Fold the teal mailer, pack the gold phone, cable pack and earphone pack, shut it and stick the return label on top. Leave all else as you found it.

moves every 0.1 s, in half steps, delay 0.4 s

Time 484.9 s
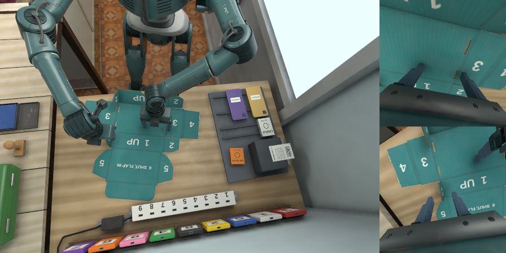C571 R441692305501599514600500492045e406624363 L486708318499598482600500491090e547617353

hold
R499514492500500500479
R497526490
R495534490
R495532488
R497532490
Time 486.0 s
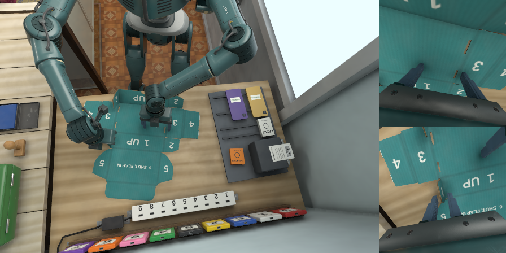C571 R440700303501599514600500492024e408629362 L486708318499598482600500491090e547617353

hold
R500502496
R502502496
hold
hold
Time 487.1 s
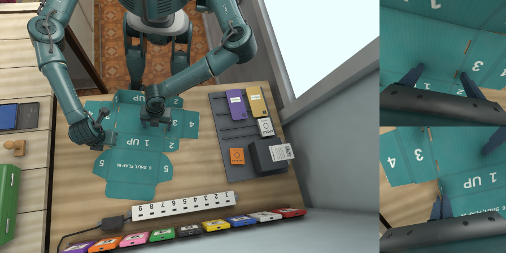C571 R440702302502599513600499492002e409631362 L486708318499598482600500491090e547617353

R504488542504498500500
R506494544502498502500
R506500544496498502500e467474513
R506508544490496503500e464472518
R504516538482496504500e462474520
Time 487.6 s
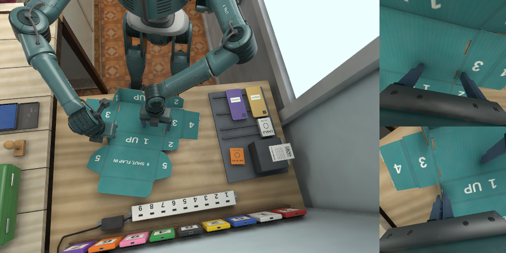C571 R440698309502599512600499491003e401626364 L485708319498598482599500488090e547617353

R503520534474498505500e466474519
R501528532470498505500e470478519
R501534530470498505500e478482516
R498538524470500505500e489488509
R498542518470500505500
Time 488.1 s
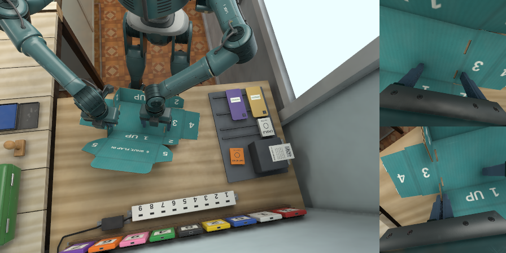C571 R441697318500600496600500491003e390618368 L485708319498598482599500488090e547618353

R497546512480498504500
R497546506492500503500e497526494
R496538500
hold
hold
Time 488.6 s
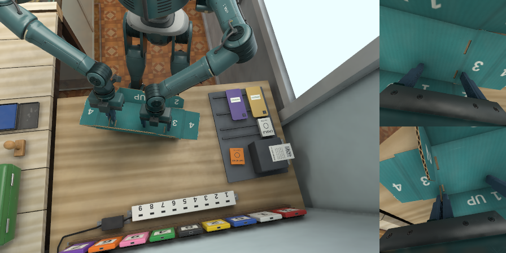C571 R442701324498593464600500492003e385612373 L485708319498598482599500488090e547618353

R495520492504500500500
hold
R495520492502500500490
R497524492
R495528492
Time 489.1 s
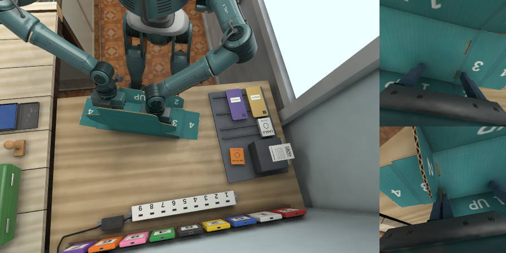C571 R442704326497592461600500492003e384614372 L485708319498598482599500488090e547618353

R495530492
R495530492
hold
R495528490
hold
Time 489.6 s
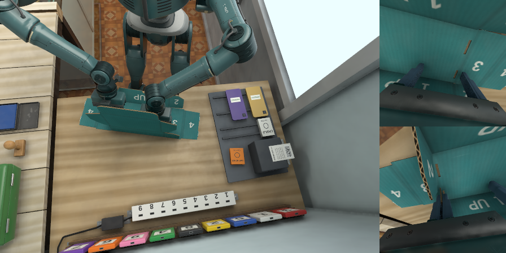C571 R442705326497592460600500493002e384615372 L485708319498598481599500488090e547618353

hold
L506506501
R495532490 L510482501502496504460
L524468496500494516460
L537468490499490526460
L549482489499488532460
R496532498 L551488489497488534460
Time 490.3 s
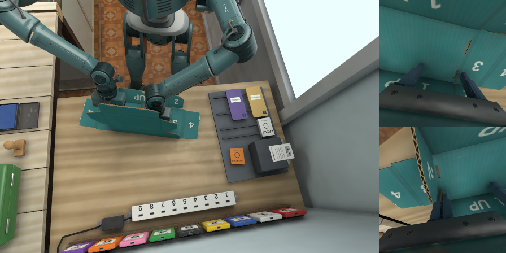C571 R442705325498592461600500493003e384615372 L486708319499598482599499489090e547617353

L549490489497488534460
L547492487499488534460
L545496485499488534460
L541500486499488534500
L533500485501488534500
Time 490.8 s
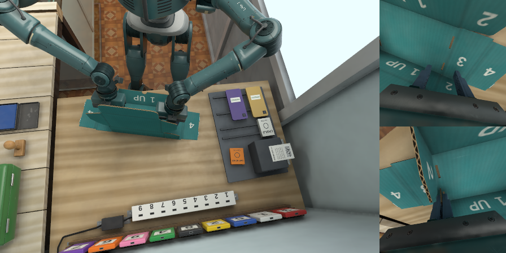C571 R442705325498592461600500493002e384615372 L496701318477595479597523497050e569617360

L528502481502488536500
L524504480502490536500
L522506478501490534500
L517506466503490534500
L512508455503490530500
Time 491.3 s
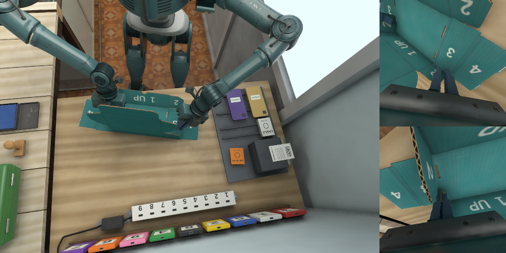C571 R442705325497592461600500493002e384615372 L508699315450583474585553508005e589626373

L491508447502494518500
L465508451e466514463
L452506481498500500500e473496469
L455506515e488484485
L472504543498498496500
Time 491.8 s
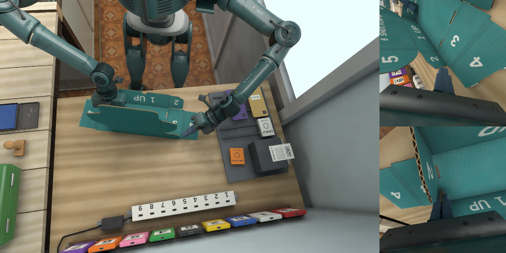C571 R442705325497592461600500493002e384615372 L514700308430564469562577516000e595639380

L485504556497496492500
L487504550499496488500
L481504536501498486500e484442485
L477504532502498484500e476448480
L469506527502496484500e472466477
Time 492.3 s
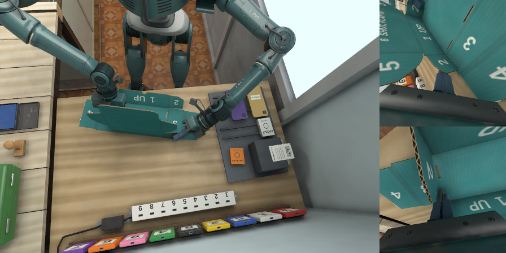C571 R442705325497592461600500493002e384615372 L504701307429562467561578516000e590637375

L458504518500496482500
L451504509500496480500
L438504498500494476500
L434506484497496472500
L453504471495500472500
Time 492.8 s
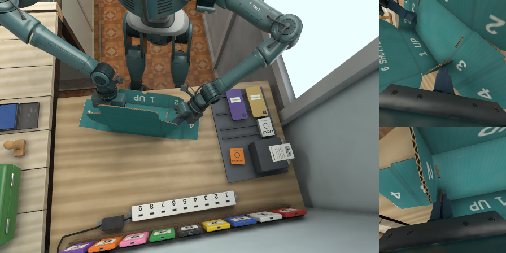C571 R442705325497592461600500493002e384615372 L499701318439571464570569517000e587624371

L466502465496504478500
L482502476497502488500
hold
R498532500
hold
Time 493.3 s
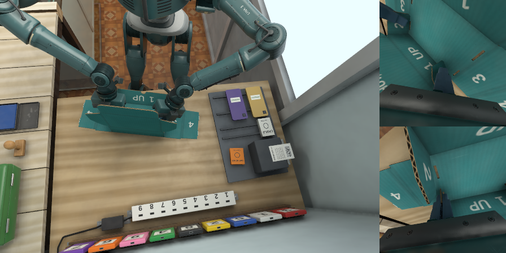C571 R442705325497592461600500492002e384615372 L486701317458582460584551518000e571623361

hold
L505474510505506491500
L515446527510512481500e497434512
L522444544512516477500e506432520
L534460559514518477500e512448523
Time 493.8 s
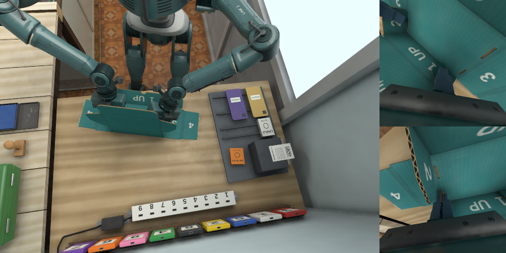C571 R442705325497592461600500492002e384615372 L483701314462583459587547516000e567621358

L546482574512518477500
L553500585510518477500
L555510591508518477500
L557512593508520477500
L557512593508520477500e536504523
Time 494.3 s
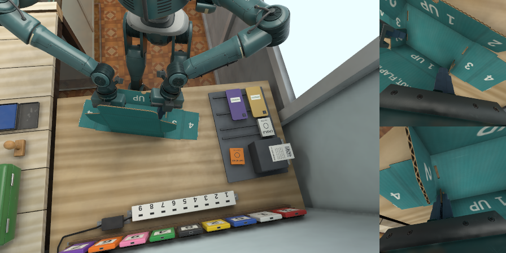C571 R442705325497592461600500492002e384615372 L489689326473592471595530508000e568609362

L555518585508518479500e528514517
L536538555507512485500e514526501
L516558519505506491500e502548484
L505566489e496552478
L501560472502500502500
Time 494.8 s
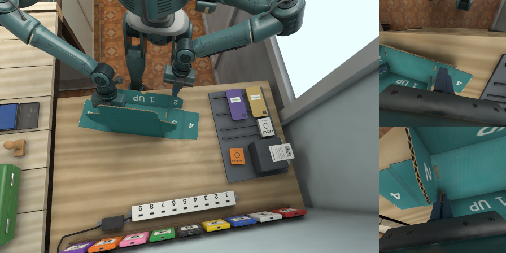C571 R442705325497592461600500492002e384615372 L504691351488597480599510492000e577605369

L501536454502500504500
L502512438505500506500
L497500432507500507500
L489496433511500505500
L474496440516502502500
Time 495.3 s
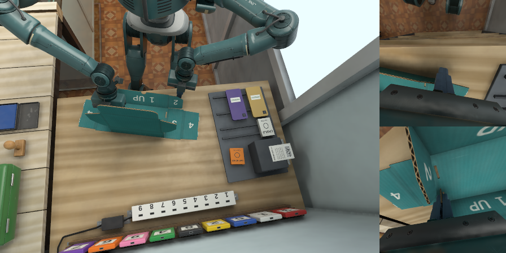C571 R442705325497592461600500492002e384615372 L508705353492598484599506488000e579616367

L457498450518502502500
L442500468517500504500
L438502484513500505500e447506471
L438506504507500505500
L444508520503500506500
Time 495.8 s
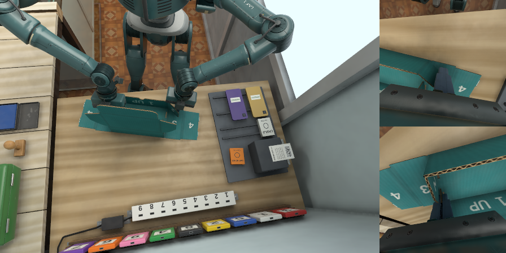C571 R442705325497592461600500492002e384615372 L505704337488599494599512488000e576618364

L457510534
L472508541500500502500
L487504527
L497498508
L501472492
